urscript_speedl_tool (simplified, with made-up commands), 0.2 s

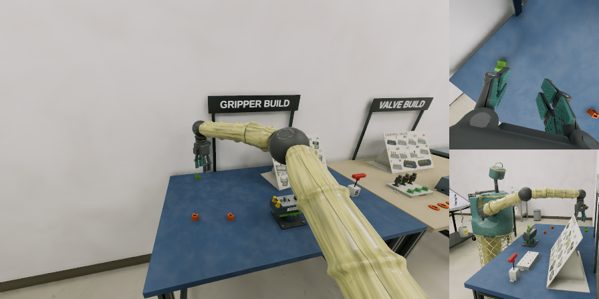R -128 438 778, 0 100 -1, 71 -1 -70, 62. Base. Camera 559, 0 39 92, 100 0 0

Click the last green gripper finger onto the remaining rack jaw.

speedl(in_tool([-0.048, -0.216, 0.082, 0.01, 0.02, -0.23]), a=5)
rq_move(114)
set_base([0.000, 0.000, 0.00])
